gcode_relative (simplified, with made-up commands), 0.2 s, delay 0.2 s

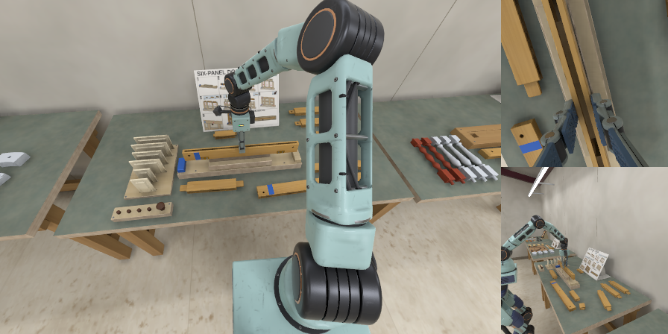R 559 123 136, 0 0 -100, 100 3 1, 22. Base. Camera -5 130 727, 61 -5 -79, -8 -100 0

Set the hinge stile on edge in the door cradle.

G91 G1 X-0.8 Y0.1 Z-1.1 A0.0 B0.0 C0.0 S9.6
